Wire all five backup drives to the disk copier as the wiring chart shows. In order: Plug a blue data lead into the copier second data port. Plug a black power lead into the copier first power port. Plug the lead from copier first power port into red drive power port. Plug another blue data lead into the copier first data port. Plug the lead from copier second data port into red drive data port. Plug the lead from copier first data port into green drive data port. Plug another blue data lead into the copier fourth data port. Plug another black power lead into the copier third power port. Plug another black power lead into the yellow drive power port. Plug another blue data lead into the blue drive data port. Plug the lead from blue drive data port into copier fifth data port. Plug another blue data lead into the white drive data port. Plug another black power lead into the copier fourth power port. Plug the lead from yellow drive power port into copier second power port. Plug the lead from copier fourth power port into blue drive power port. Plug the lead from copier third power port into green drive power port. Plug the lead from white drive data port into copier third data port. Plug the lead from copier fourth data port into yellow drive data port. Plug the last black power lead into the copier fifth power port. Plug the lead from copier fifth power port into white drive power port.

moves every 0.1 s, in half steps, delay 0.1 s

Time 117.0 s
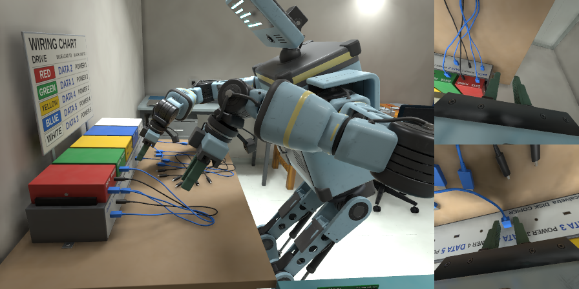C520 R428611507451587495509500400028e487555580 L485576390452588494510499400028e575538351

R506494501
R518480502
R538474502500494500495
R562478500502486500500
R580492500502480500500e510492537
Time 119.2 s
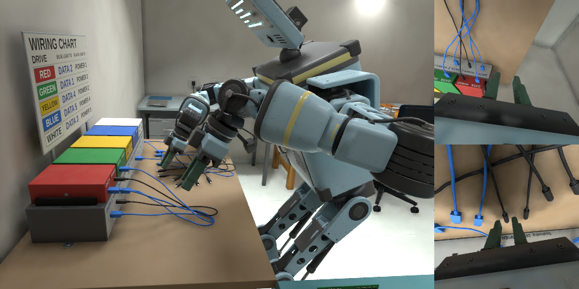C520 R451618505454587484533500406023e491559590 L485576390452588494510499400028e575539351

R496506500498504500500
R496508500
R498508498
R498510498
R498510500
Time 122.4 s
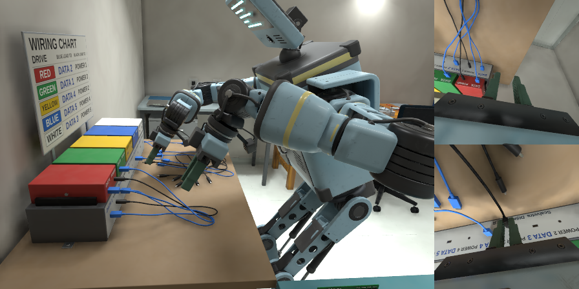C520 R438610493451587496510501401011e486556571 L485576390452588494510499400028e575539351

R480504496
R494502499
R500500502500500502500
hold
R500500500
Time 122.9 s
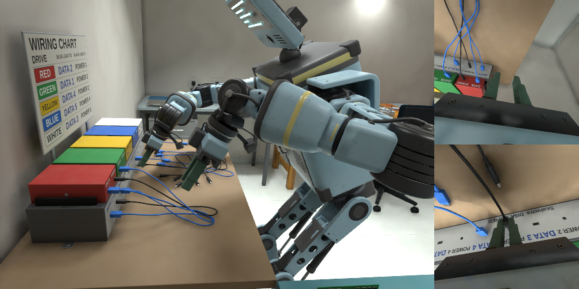C520 R434611492451587496509501400011e485557568 L485576390452588494510499400028e575539351

hold
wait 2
R496500500
R492502497500500502500
R490502497500500504500
R492502497
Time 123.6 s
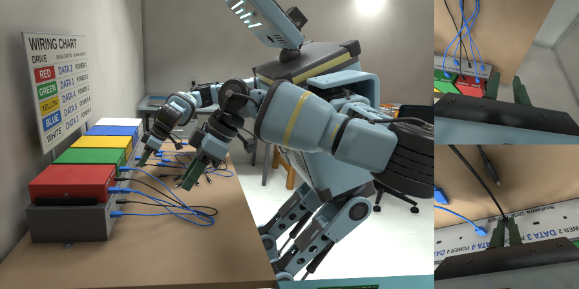C520 R433611492450586496509501400011e485557568 L485576390452588494510499400028e575539351

R490500499
R488500499
R488498499
R488500499
R484500498
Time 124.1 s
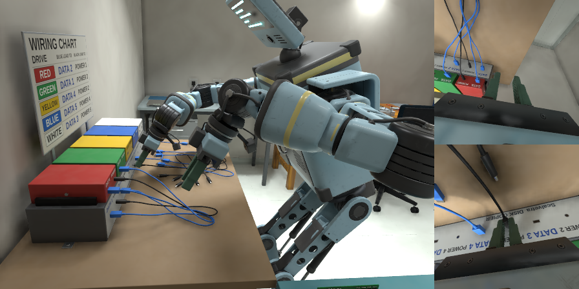C520 R430611492450586496509501400011e485557566 L485576390452588494510499400028e575539351

R482500498
R480500498
R476500498
R474500497
R476500498
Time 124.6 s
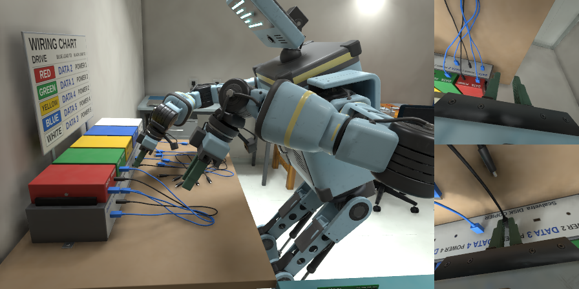C520 R429611491451587496509501400011e485557565 L486576390452587494510499400028e575539351

hold
R496502500500500502500
hold
hold
hold
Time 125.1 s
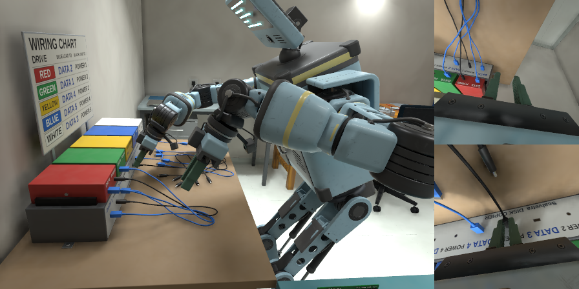C520 R429611491451587497509501400011e485557565 L485576390452588494510499400028e575539351

hold
hold
R498500500498500504500
R500500500
R502500500
hold
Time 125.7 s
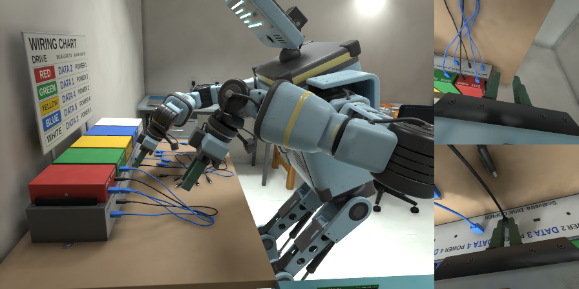C520 R429611491449586496509501400011e485558566 L485576390452588494510499400028e575539351

hold
R502500500500500500512
hold
hold
hold
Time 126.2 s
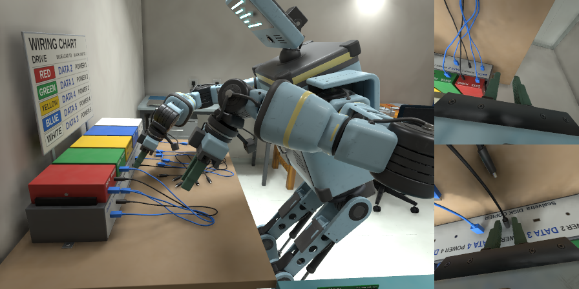C520 R429611491449586496509500400023e485558566 L485576390452588494510499400028e575539351

R504492500
R516480502
R536470504500492500500
R558468504500478500500
R576476506500464500500e506486557
R588488507500452498500e510488563
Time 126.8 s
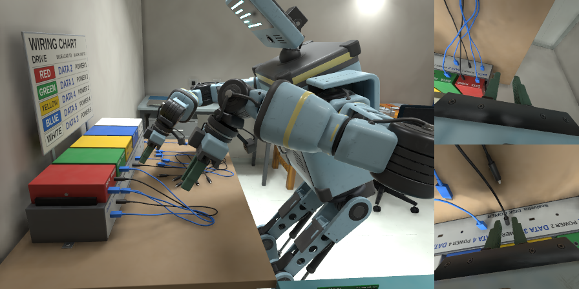C520 R435607492449586493514500401023e486556571 L485576390452588494510499400028e575539351

R594496507500446498500e514494564
R594500505500444498500e516498560
R592504505500444498500e517498552
R592516505502446496500
R569532497502456498500
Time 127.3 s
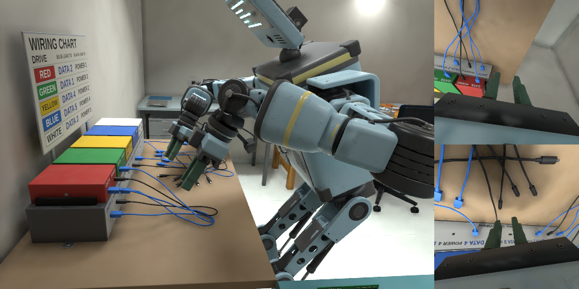C520 R461604494459586470560500420023e489554588 L485576390452588494510499400028e575539351

R530554485500472498500
R500560480500488498500
R490546481
R491528487
hold
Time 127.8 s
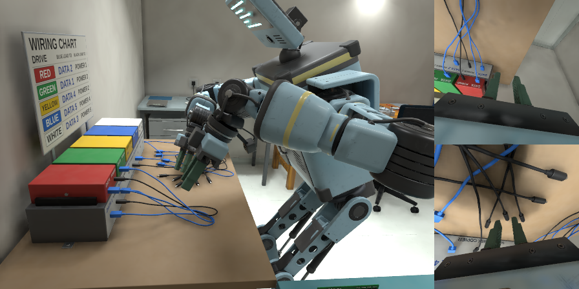C520 R468616490469587462577500436023e491560589 L485576390452588494510499400028e575539351

hold
hold
hold
hold
R492506497498498500500
R489514493
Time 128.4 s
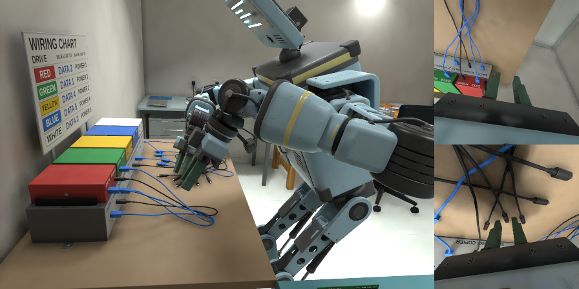C520 R468618490468587462577500436023e491561588 L485576390452588494510499400028e575539351

R491520493
R494520495
R498516498e498500496
R500508498500500500477e498496496
hold
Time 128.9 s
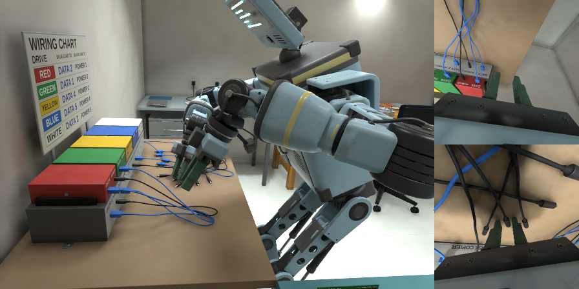C520 R466622488469587461577500437023e491563586 L485576390452588494510499400028e575539351

R500502500
hold
R500500502
R505486507
R513466515
R520444524
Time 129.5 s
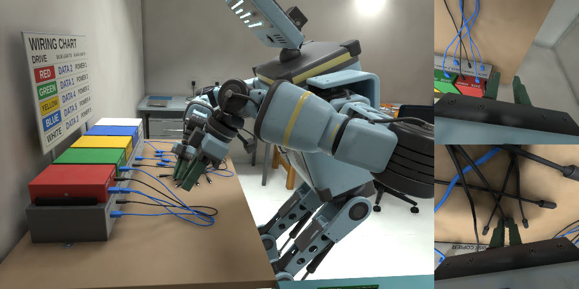C520 R466621489469587461577500437010e491562587 L485576390452588494510499400028e575539351

R517434530500504500500
R486434521500522500500
R453442507502540500500e484468480
R428450499502552500500e478472458
R414456493500558500500e477478445
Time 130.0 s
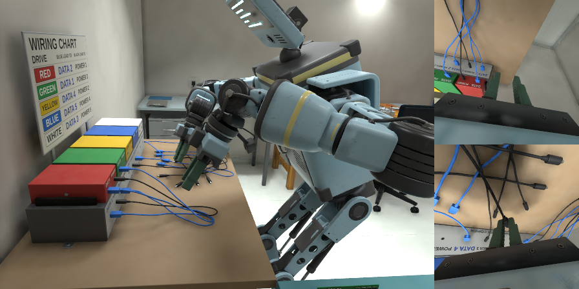C520 R466606494465587465570500428011e490555590 L485576390452588494510499400028e575539351

R410458493500562500500e478480439
R414460493500560500500e480480436
R422466494500550502500e484480440
R432478495500536502500
R446490497500520502500
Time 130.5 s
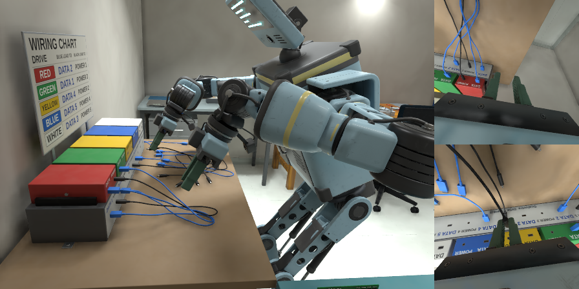C520 R444595493452587488523500403011e485549574 L485576390452588494510499400028e575539351

R460500496500508500500
R478504498
hold
R500500500500500502500
hold
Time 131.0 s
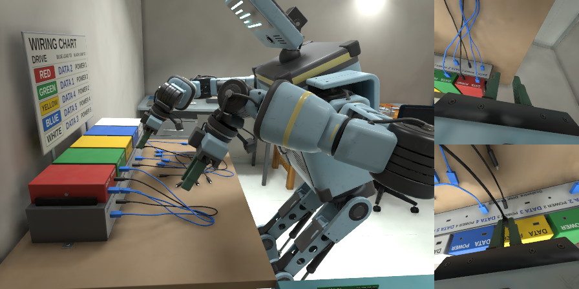C520 R433593492451587495510500400011e484548569 L485576390452588494510499400028e575539351

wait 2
R500500500
R498500500500500502500
R498500500500500504500
R498500500500500504500
R496500498500500504500
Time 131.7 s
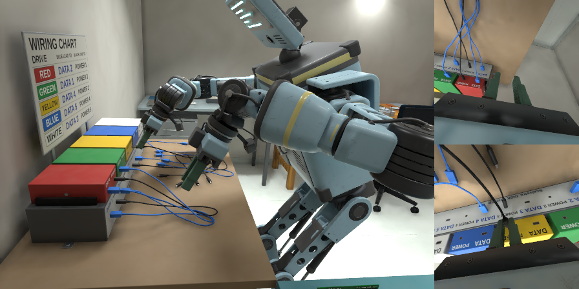C520 R433593492449586495510500400011e484548569 L485576390452588494510499400028e575539351

R496500498500500504500
R496500500500500504500
R494498499
R492500499
R490500499
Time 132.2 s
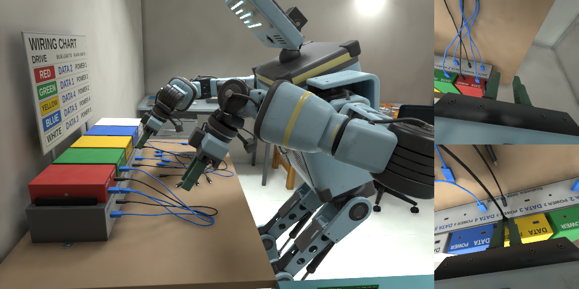C520 R432593492446584495510500400011e484549569 L485576390452588494510499400028e575539351

R490500499
R488500499
R486500499
R484500498500500502500
R482500498
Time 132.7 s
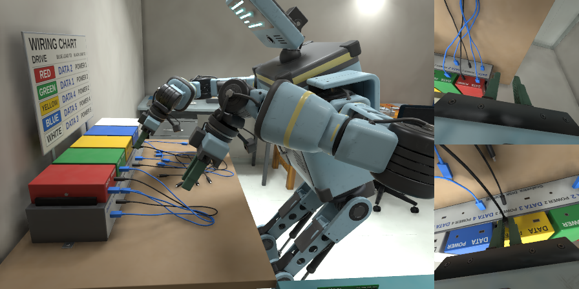C520 R430593491447585495510500400011e484549568 L485576390452588494510499400028e575539351

R478500498
R478500498
R478500498
hold
hold
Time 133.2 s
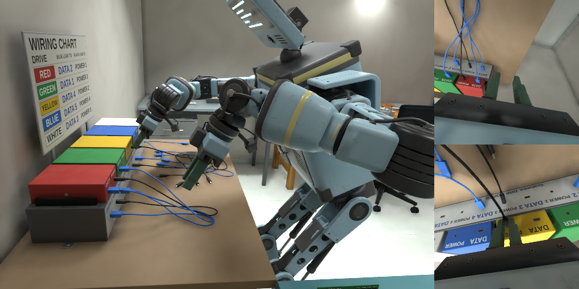C520 R429593491448585495510500400011e484549567 L486576390452587494510499400028e575539351

hold
R488500501
R498500502e501496510
R500500500e501496508
Re500496502
hold
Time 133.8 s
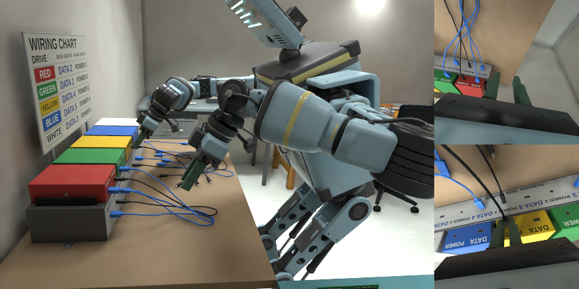C520 R429593491447584495510500400011e484548568 L485576390452588494510499400028e575539351

hold
R500498500500500500512
hold
R500500500
hold
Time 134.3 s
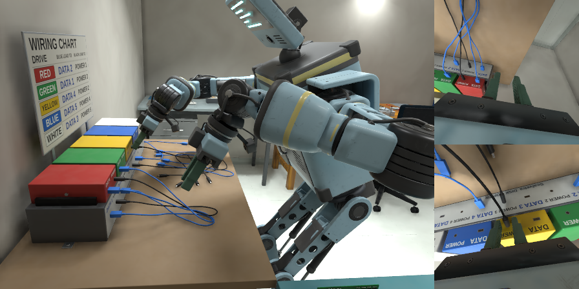C520 R429593491446584495510500400023e484548568 L485576390452588494510499400028e575539351

R502498500
R510488501
R524476504500502500477
R542472518500508500500
R559478532500514498500
R570498545500522498500
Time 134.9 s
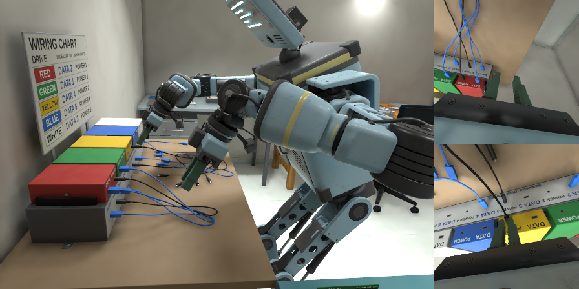C520 R434589493446584496507500400000e484546570 L485576390452588494510499400028e575539351

R573516552500526496500e507508533
R571528553500528496500e509516533
R569536553500528496500e509522529
R565540551500526496500e509526527
R562538546500524496500e510524523
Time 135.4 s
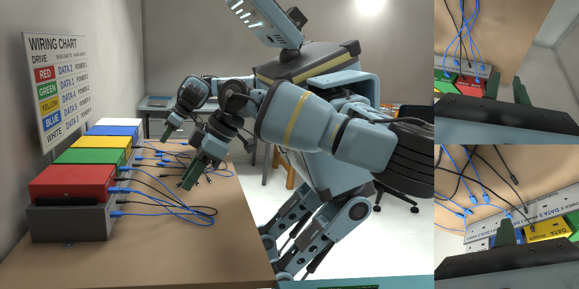C520 R453593506449585508484500401000e486550579 L485576390452588494510499400028e575539351

R547528535500518496500e506506517
R530518523500512498500e501486508
R515510510
hold
hold
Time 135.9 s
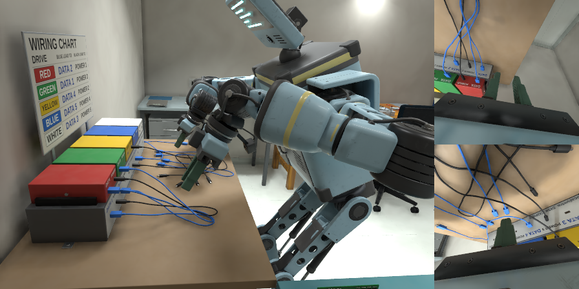C520 R464599514452586515471500404000e487551584 L485576390452588494510499400028e575539351

hold
R500500500
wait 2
R499510508500498498500
R495520514500496498500
R480540514500496498500
